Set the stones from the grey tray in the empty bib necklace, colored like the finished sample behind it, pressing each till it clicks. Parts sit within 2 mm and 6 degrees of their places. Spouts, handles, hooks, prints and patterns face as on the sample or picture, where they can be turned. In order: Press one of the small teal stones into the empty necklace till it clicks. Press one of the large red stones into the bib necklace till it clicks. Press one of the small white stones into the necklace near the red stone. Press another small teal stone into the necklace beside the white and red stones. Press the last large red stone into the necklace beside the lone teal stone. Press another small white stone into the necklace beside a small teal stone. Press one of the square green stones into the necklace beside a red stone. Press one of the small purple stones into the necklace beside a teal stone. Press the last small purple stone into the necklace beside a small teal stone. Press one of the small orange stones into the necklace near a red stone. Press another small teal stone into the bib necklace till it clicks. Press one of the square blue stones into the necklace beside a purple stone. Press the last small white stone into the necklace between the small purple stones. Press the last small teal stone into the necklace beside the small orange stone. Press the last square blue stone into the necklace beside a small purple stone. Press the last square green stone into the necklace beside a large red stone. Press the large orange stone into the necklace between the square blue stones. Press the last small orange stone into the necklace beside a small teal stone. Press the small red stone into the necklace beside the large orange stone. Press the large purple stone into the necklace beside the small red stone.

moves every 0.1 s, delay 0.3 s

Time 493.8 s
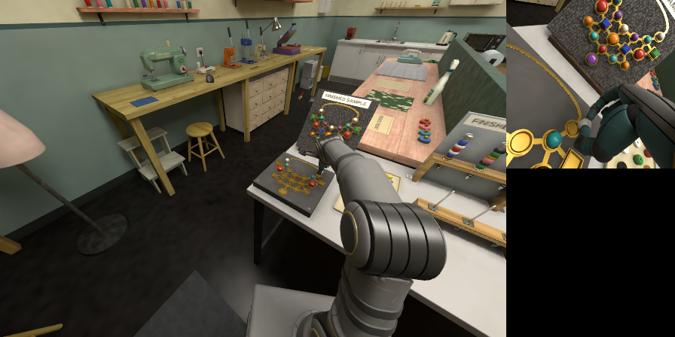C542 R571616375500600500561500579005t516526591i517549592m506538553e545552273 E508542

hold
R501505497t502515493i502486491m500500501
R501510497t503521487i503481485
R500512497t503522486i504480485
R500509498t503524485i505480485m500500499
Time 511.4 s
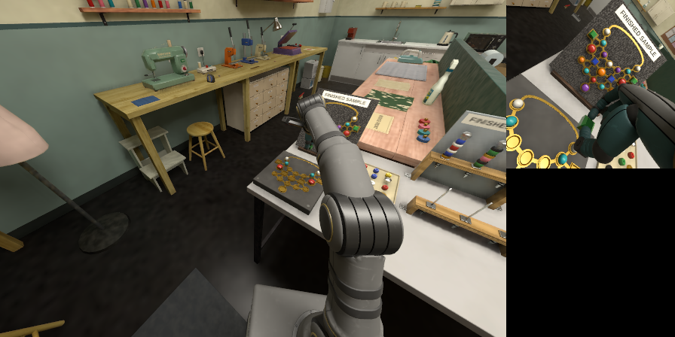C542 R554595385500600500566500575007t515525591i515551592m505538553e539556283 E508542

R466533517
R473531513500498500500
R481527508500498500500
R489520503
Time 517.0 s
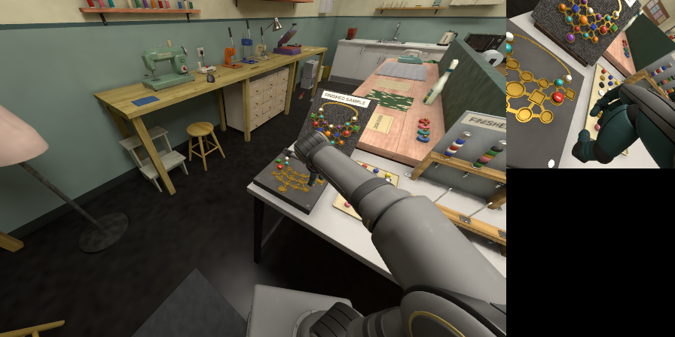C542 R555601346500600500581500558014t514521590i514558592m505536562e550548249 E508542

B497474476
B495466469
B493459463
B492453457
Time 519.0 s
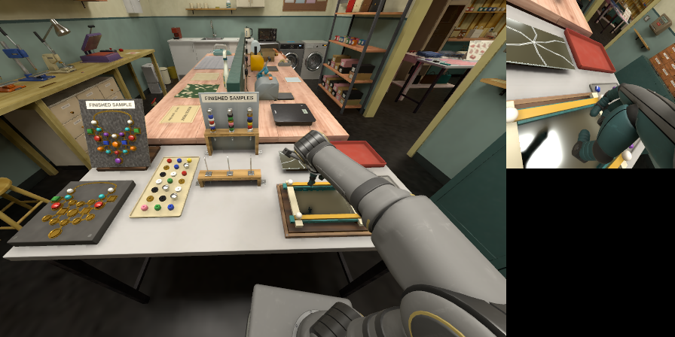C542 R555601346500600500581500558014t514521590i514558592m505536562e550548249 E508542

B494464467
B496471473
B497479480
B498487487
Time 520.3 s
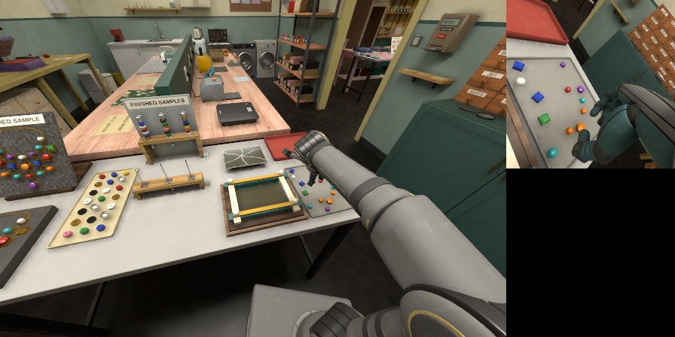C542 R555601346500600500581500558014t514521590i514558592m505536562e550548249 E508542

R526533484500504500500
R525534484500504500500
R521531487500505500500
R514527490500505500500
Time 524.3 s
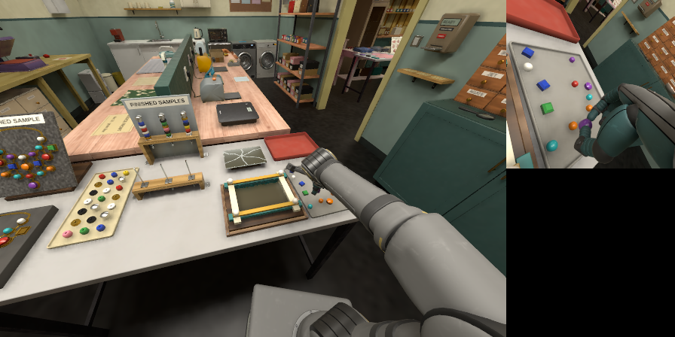C542 R555606345501600500570499572004t515526591i516549593m505536556e552548245 E508542

Rt501510495i501490494m500501498
hold
hold
hold
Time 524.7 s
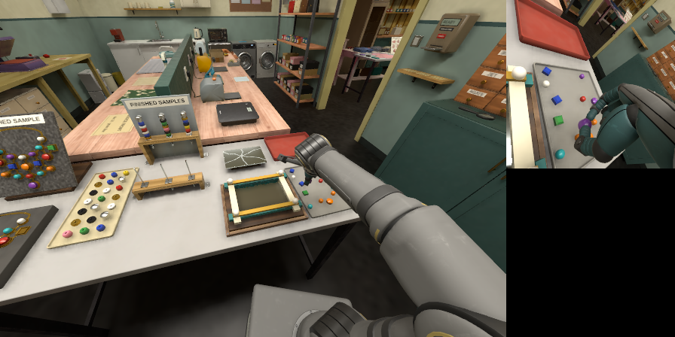C542 R550601347500600500564500577005t515526591i516549593m505537554e552548246 E508542

R501501498
R502501498
hold
hold
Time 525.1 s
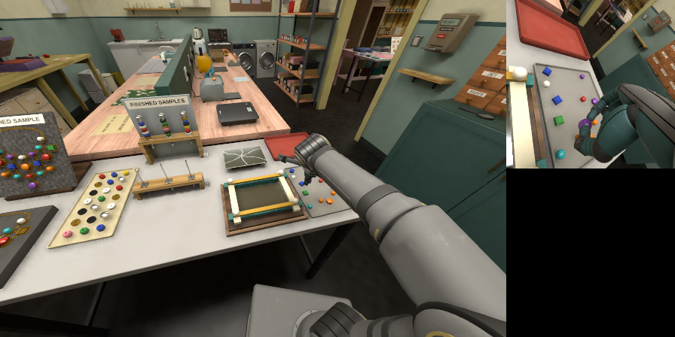C542 R550601347500600500564500577005t515526591i515549593m505538552e552548246 E508542

hold
hold
B500504504
B501511510
B502519517
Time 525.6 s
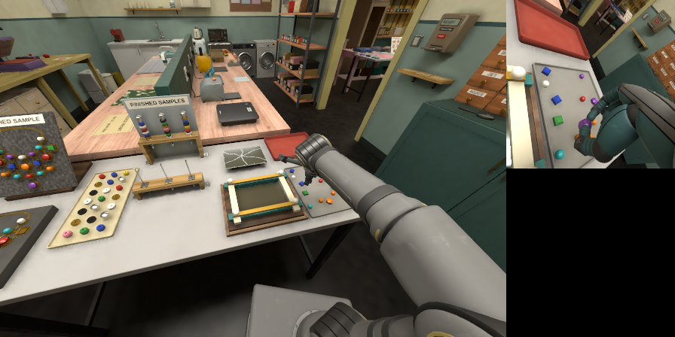C542 R550601347500600500564500577005t515526591i515549593m505538552e552548246 E508542

B503526524
B504533531
B505541538
B505547543
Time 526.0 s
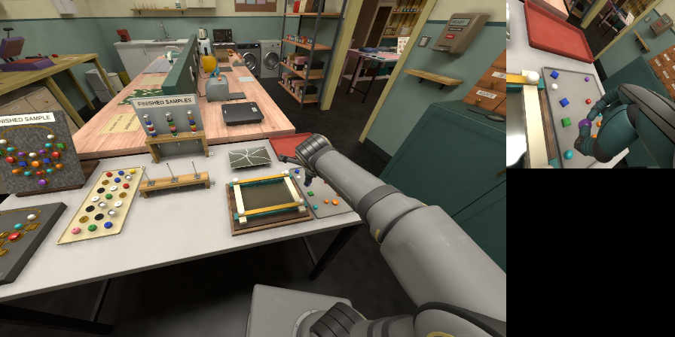C542 R550601347500600500564500577005t515526591i515549593m505538552e550548246 E508542

B505553548
B505557553
B505562558
B505566561
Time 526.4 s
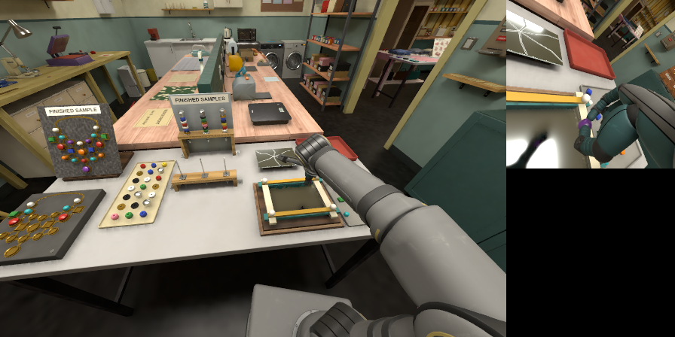C542 R550601347500600500564500577005t515526591i515549593m505538552e548548246 E508542

B505569563
B505570565
B505571567
B505572567
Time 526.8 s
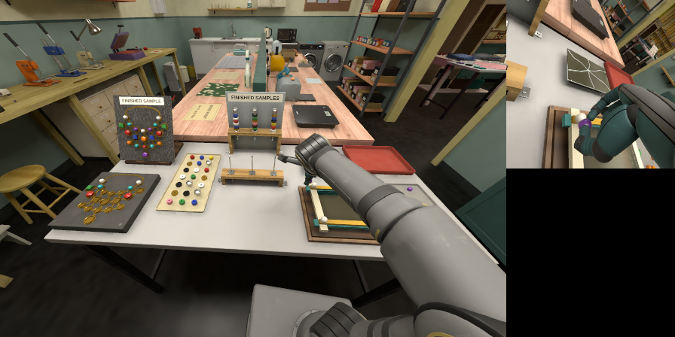C542 R550601347500600500564500577005t515526591i515549593m505538552e548548247 E508542

B505571566
B505570564
B505567562
B505564559
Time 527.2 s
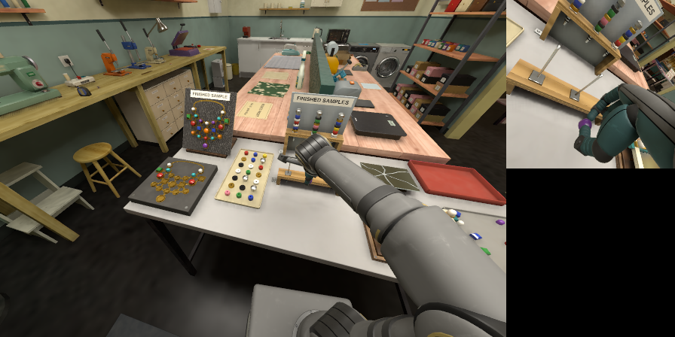C543 R550601347500600500564500577005t515526591i515549593m505538552e548548246 E508542

B505560556
B505555551
B505549546
B504544541
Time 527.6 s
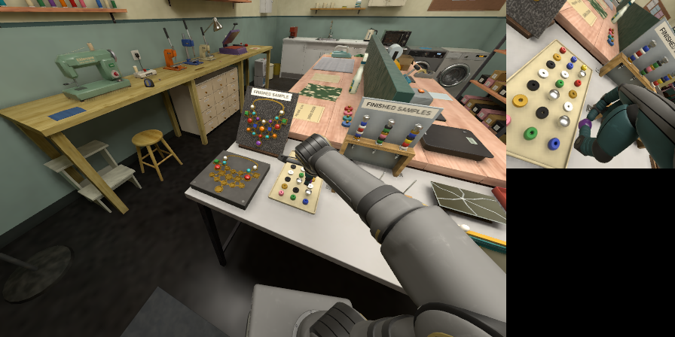C542 R550601347500600500564500577005t515526591i515549593m505538552e548548246 E508542

B504537535
B503530528
B502523521
B502515514
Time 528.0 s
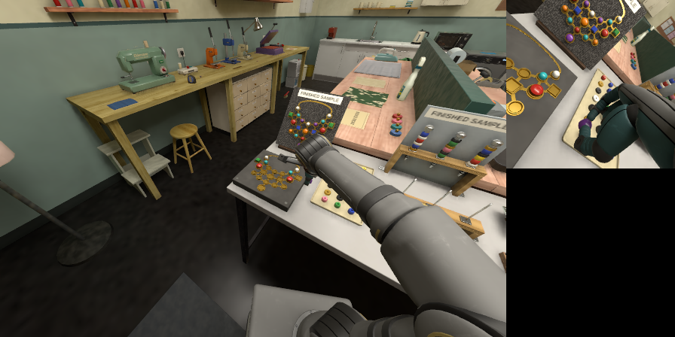C542 R550601347500600500564500577005t515526591i515549593m505538552e552548245 E508542

B501507507
hold
hold
hold
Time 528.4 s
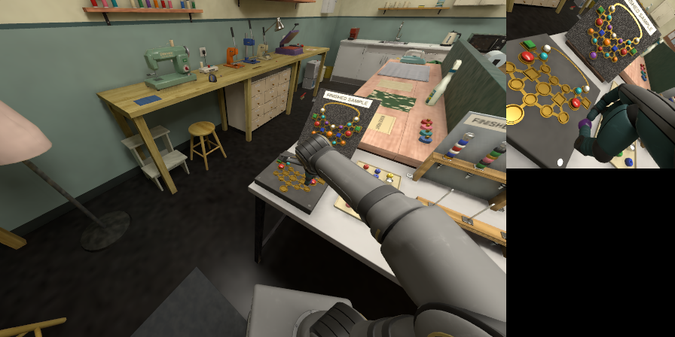C542 R550601347500600500564500577005t515526591i515549593m505538552e552548246 E508542

hold
R499504507500499500500
R498508517500497500500
R497512530500495500500
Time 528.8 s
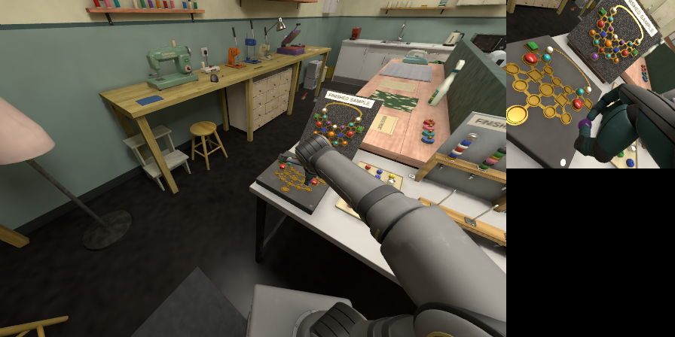C542 R550601347500600500564500577005t515526591i515549593m505538552e552548246 E508542

R496515538500495500500
R495516544501495500500
R494517547501494500500
R494518546501494500500
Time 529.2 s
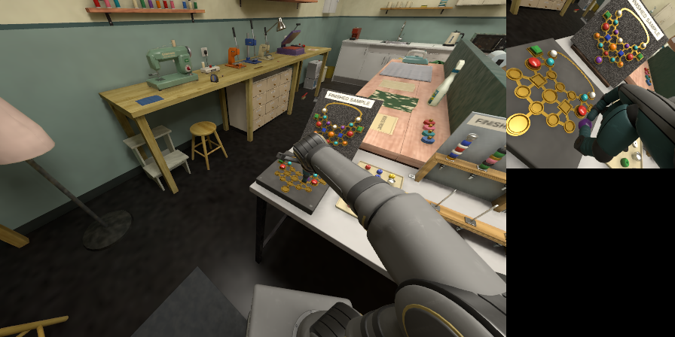C542 R549604355500600499561501579005t515526591i515549593m505538552e547548255 E508542

R495519543501494500500
R495518535501494500500
R497516527501494500500
R498512517501495500500
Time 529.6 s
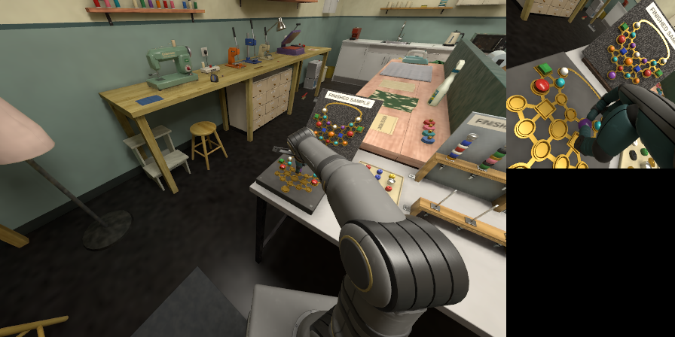C542 R547610373500600499555500583005t515526591i515549593m505538552e539551271 E508542

R499509508
R499504502501498501500
R500502499
hold
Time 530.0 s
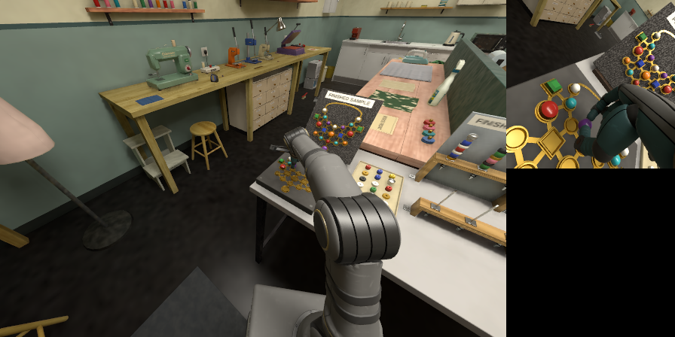C543 R546616383501600499549500587005t515526591i515549593m505538552e537555279 E508542

hold
R500505498t501515492i503485490m500499501
R500510498t503522487i505480484
R500512498t503522486i505479483
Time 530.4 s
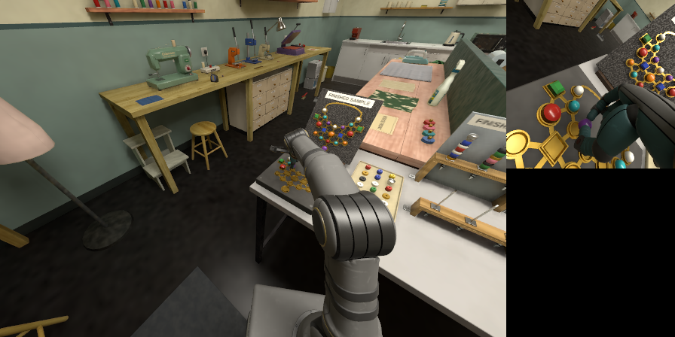C542 R545617384500600500548500588005t515526591i515549593m505538552e537555279 E508542

R501510498t502523486
R501509498m500501499
R500509498t502523485i505479483
R500511498
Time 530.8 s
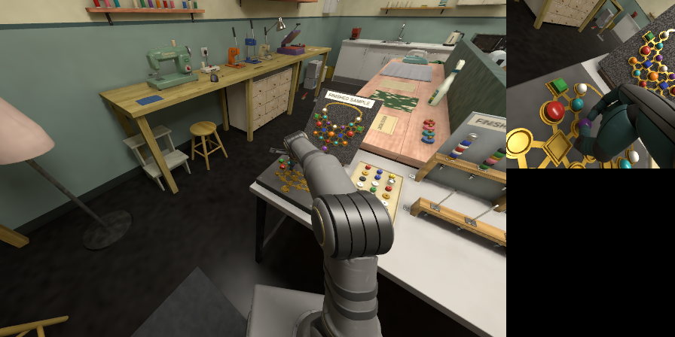C542 R545620384500600500548500588004t516526591i515549593m505537553e537555280 E508542

R500516498
R500516498499500499500
hold
hold
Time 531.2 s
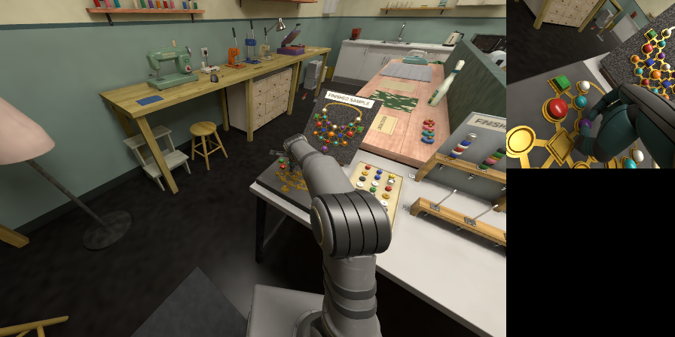C542 R545622385499600501548499588005t516526590i515549592m505538552e537556281 E508542

hold
R500508498t501512495i502488494
R500503498t500500501i500499500
R500500498t500499500i500501500
R500499498t500498500i500502500
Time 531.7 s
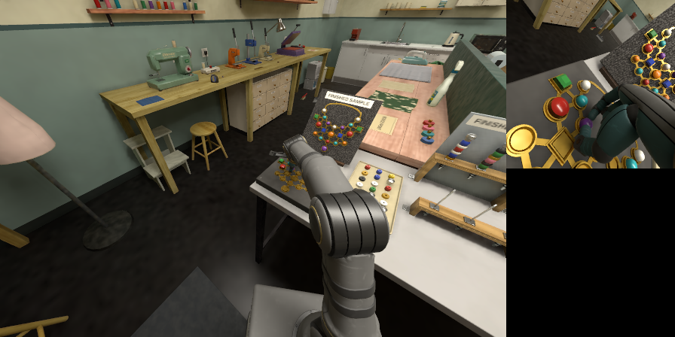C542 R545622385500600501548499588005t516526590i515549592m505538552e537556282 E508542

R500495498t500497500i500503500
R501491498t499496500i499503500
R502483497500501500500t499496500i499507500m500499504
R505476496500502500500t499499500m500500505
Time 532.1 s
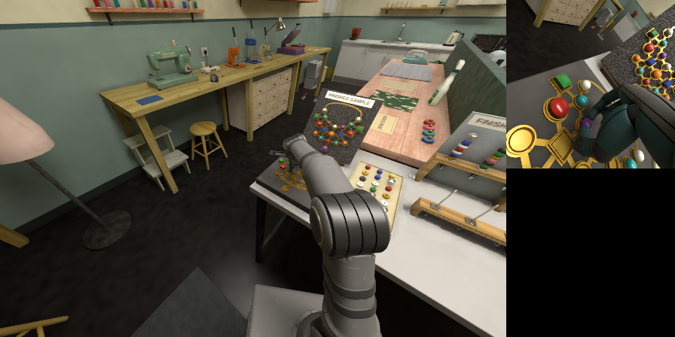C542 R545621384500600500548500588008t516524590i516551592m505538552e537555280 E508542

R512468495500503500500m500500505
R519463493500504500500m500500505
R526460491500504500500m500499504
R529461490500504500500m500499504
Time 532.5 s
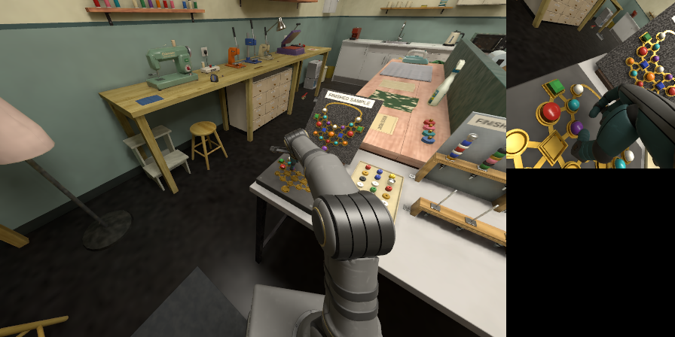C542 R547614384500600500549500587014t515521590i515557592m505538556e538554279 E508542

R531464489500504500500
R529468490500503500500
R524473491500503500500
R518479493
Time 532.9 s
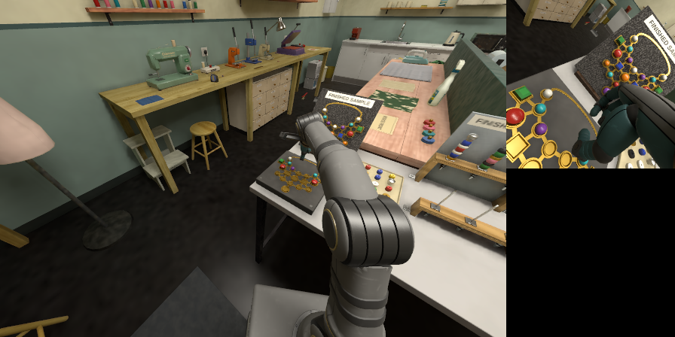C542 R556599381500600500554500584013t515521590i515558592m505537562e541553276 E508542

R510488495
hold
hold
hold
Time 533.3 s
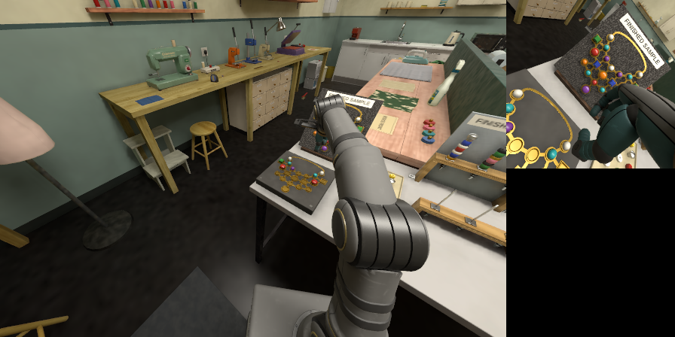C542 R565589379500600500557500582013t515521590i515558592m505537562e543552275 E508542

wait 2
B500498499
B499493494
B498486487
R502501497501501500500 B497478480
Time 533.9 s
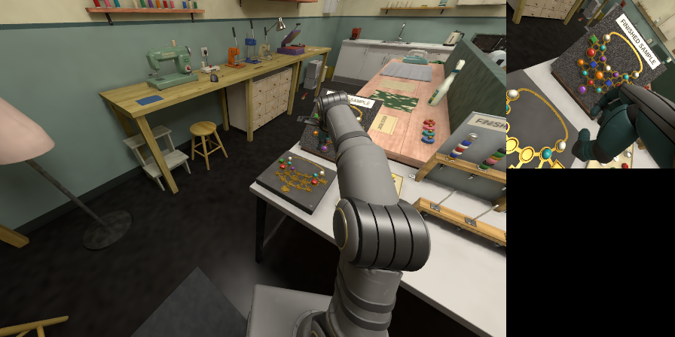C542 R565589379500600499557500582013t515521590i515558592m505537562e543553275 E508542

B495470474
B494463467
B493457461
B492451456
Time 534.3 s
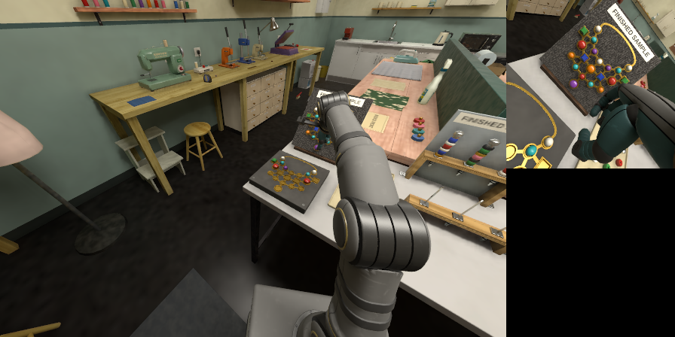C543 R565589379500600500557500582013t515521590i515558592m505537562e544552275 E508542

B490446452
B489441447
B489437444
B488434441
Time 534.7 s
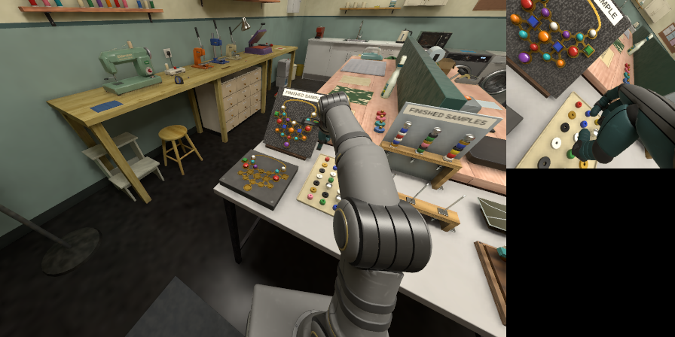C543 R565589379500600500557500582013t515521590i515558592m505537562e543552275 E508542

B487432438
B486430437
B486429436
B487429436
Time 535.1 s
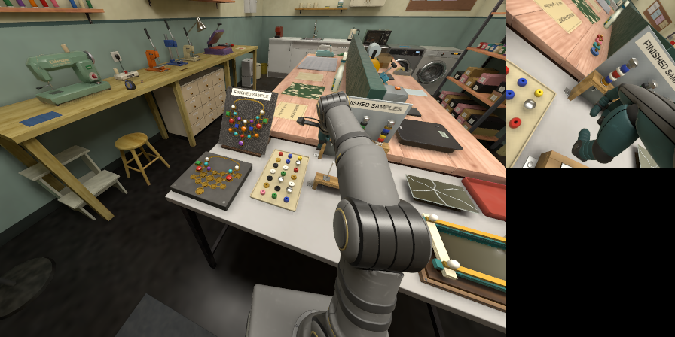C543 R565589379500600500557500582013t515521590i515558592m505537562e548552273 E508542

B487430437
B487432439
B488435441
B489438444
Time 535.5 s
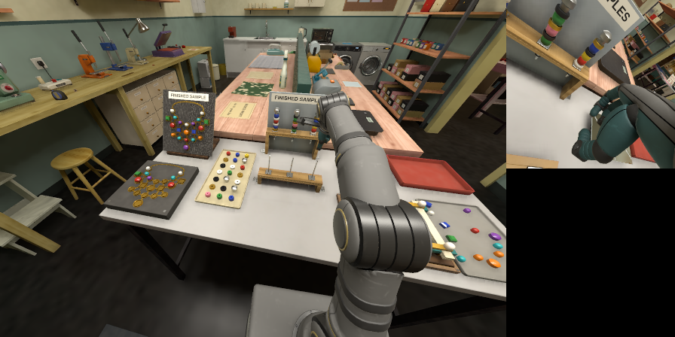C543 R565589379500600500557500582013t515521590i515558592m505537562e548552274 E508542

B489442448
B490447452
B492452457
B493458463
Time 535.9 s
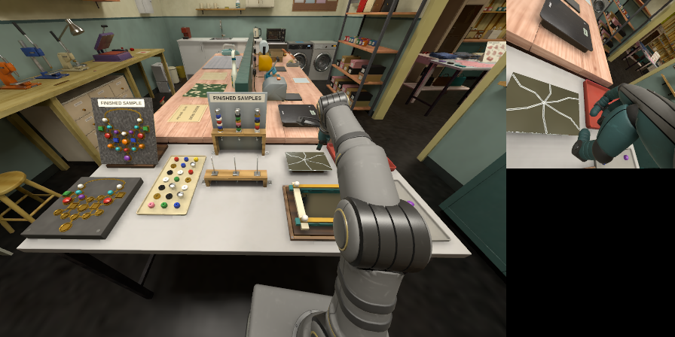C543 R565589379500600500557500582013t515521590i515558592m505537562e543552275 E508542

B494465469
B496472474
B497479481
B498487488
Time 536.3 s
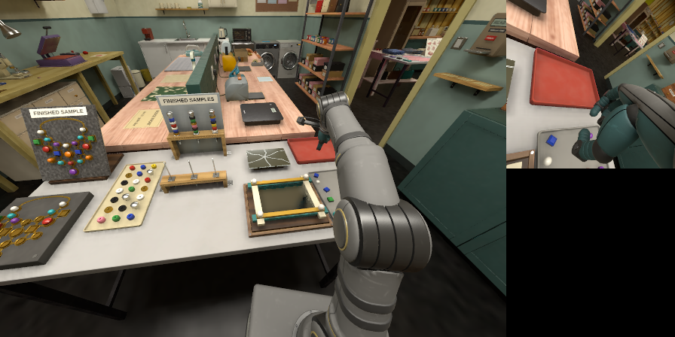C542 R565589379500600500557500582013t515521590i515558592m505537562e542552275 E508542

B499494495
hold
hold
hold
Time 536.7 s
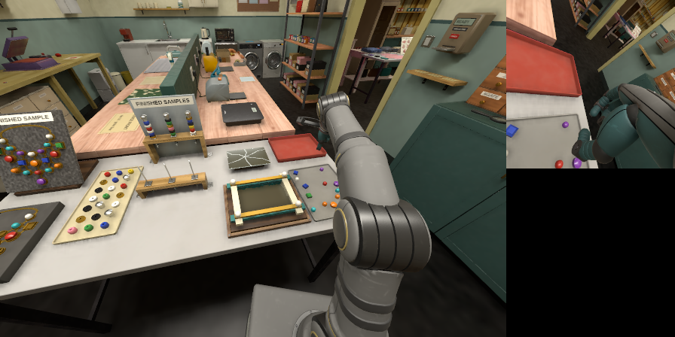C542 R565589379500600500557500582013t515521590i515558592m505537562e543552275 E508542

hold
R504509501
R508519504500501500500
R514530509
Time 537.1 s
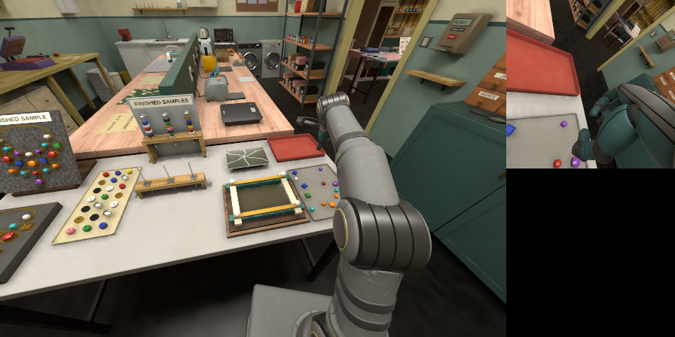C542 R565589379500600500557500582013t515521590i515558592m505537562e543552275 E508542

R518536512500502500500
R520541515
R521543516501502500500
R520544515
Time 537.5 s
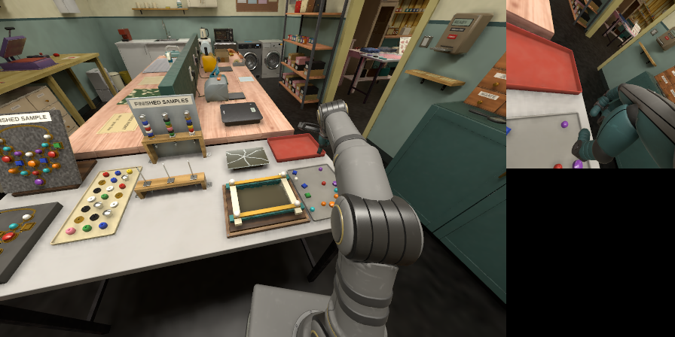C542 R570600383500600500559500581013t515521590i515558592m505537562e543554279 E508542

R518543512501502500500
R513538508500502500500
R508531505
R505521502500501500500
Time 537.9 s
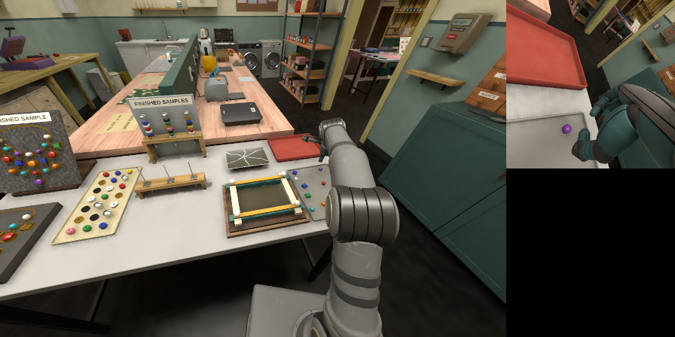C542 R577614389500600500560500580013t515521590i515558592m505537562e545559287 E508542

R503513500501501500500
R501506499
hold
hold
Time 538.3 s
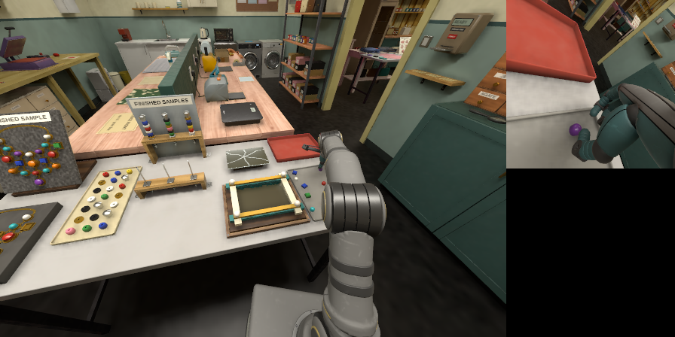C543 R579623391500600500561500579013t515521590i515558592m505537562e545562291 E508542

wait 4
R500500497
hold
hold
R500500498
hold
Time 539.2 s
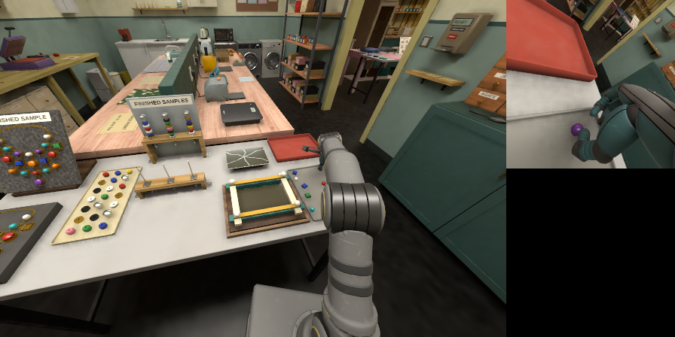C542 R579624391500600500562500579013t515521590i515558592m505537562e545562291 E508542

R499503498
R499508497
R499511497
R500511498
R500509498t500505501i500495500
R500506498
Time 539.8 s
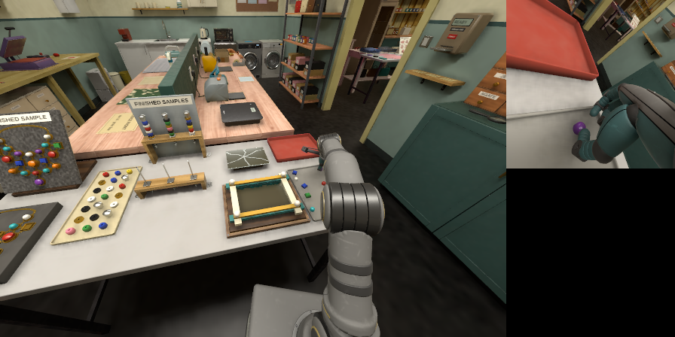C542 R579626391500600500562500579013t515521590i515558592m505537562e545562291 E508542

R500503498i500495500
Rt500502500i501495500
Rt500496500i501495500
Ri501495500
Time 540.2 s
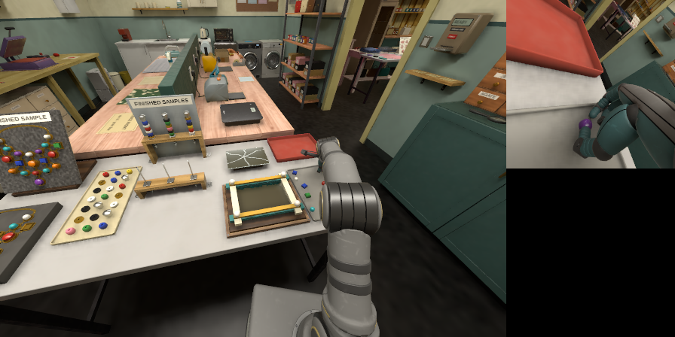C542 R579628391500600500562500579006t515526591i515553592m505537562e544562292 E508542

Rt500500499i500499499
Rt500506498i500497497m500500498
R500499498t501509497i501494496m500500497
R500496498t501505498i501496498
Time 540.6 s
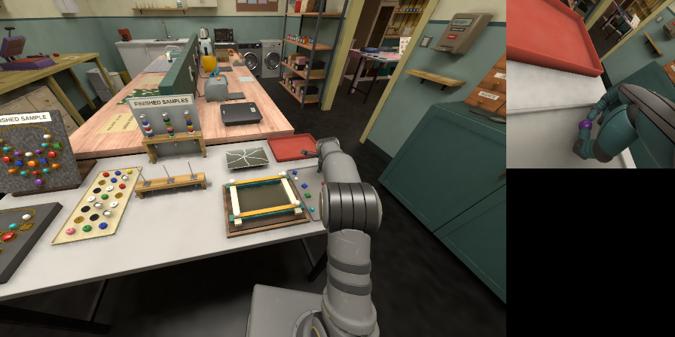C542 R579629391500600500562500579007t515523591i516549592m505537562e544562292 E508542

R499490497500499500500t500506498i501494498m500500497
R498483496500498500500t500507497i501493497
R495475494500498500500t500508497i501492497m500500497
R491468491500498500500t501509496i502491496
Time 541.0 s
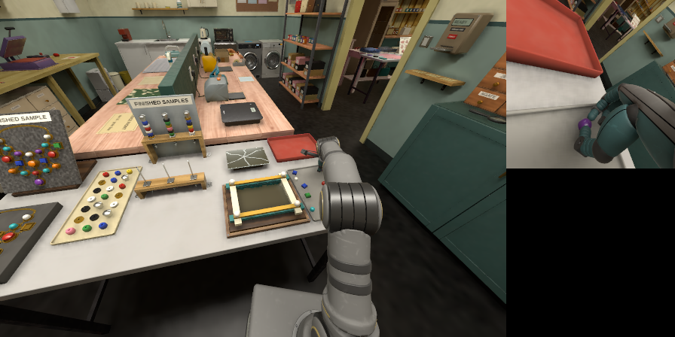C543 R579627391500600500561500579005t515525590i516549591m505537559e545562291 E508542

R488464488500498500500
R486465486500498500500t501510496m500500498
R486469486500498500500
R489475488500498500500
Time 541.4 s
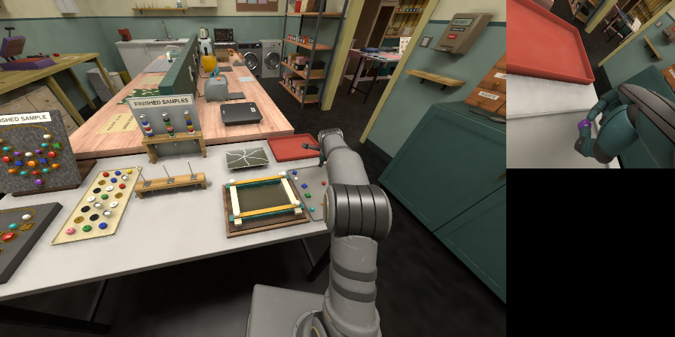C542 R576616388500600500559500581005t514525591i516549592m505537556e544558286 E508542

R493483492i500491494m500501498
R497492495
hold
hold
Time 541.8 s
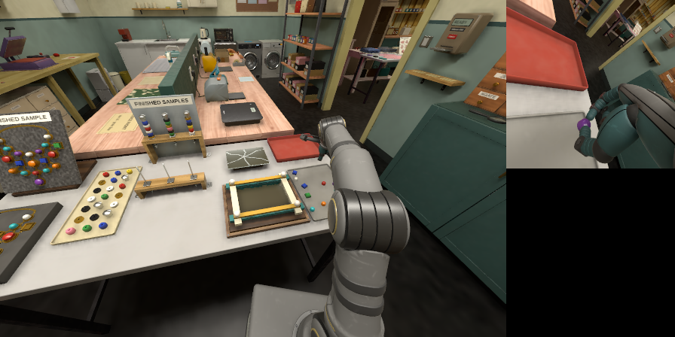C542 R572606385500600500557500582005t515526591i516549592m505537554e544555281 E508542

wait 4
R500501498
hold
hold
B500502501
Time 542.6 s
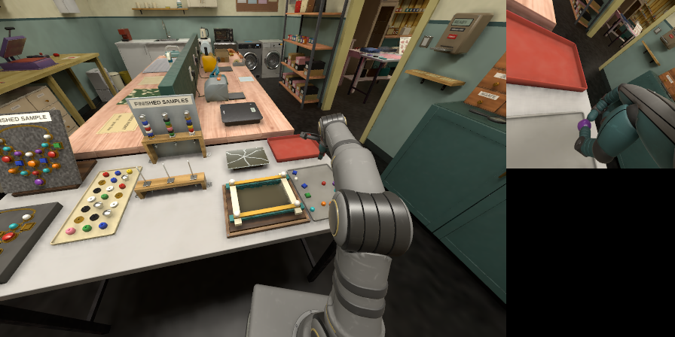C542 R571605384500600500557500582005t514525591i515548592m505538553e544555281 E508542

B501507506
B502514513
B503523520
B503531526
B504538532
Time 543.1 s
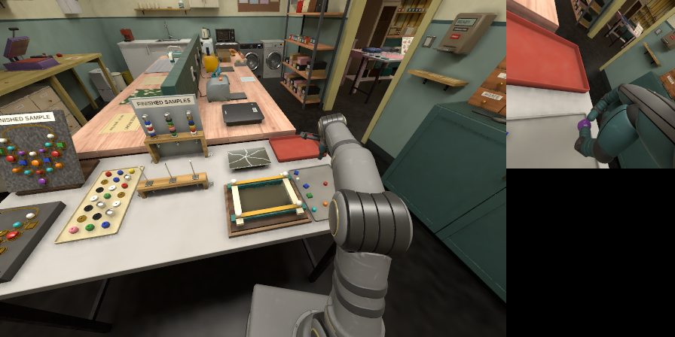C542 R571605384500600500557500582005t514525591i515548592m505538553e543555281 E508542

B505544538
B505550543
R499501498 B505555547
B505560552
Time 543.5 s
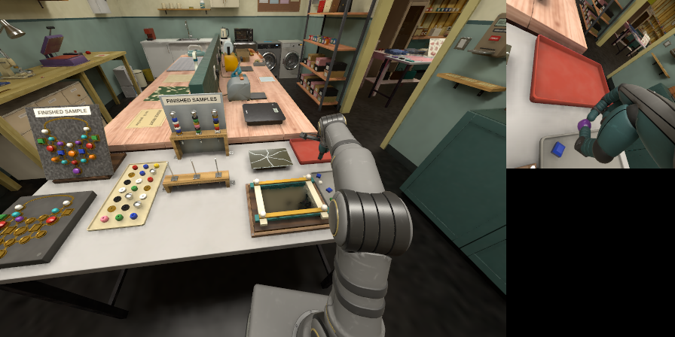C542 R571605384500600500557500582005t514525591i515548592m505538553e543555281 E508542

B506564555
B506567558
B506570560
B505571561
